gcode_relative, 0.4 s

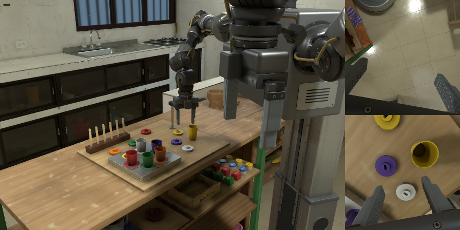R 177 -497 126, 0 0 -100, -100 5 0, 61. L 381 423 490, 0 0 -100, 0 100 0, 110. Base. Camera 618 836 677, -26 -90 -35, -96 27 0

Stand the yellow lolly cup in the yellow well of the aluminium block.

T1 G91 G1 X-41.7 Y-25.6 Z-10.0 A0.0 B-0.1 C-3.4 S60.7
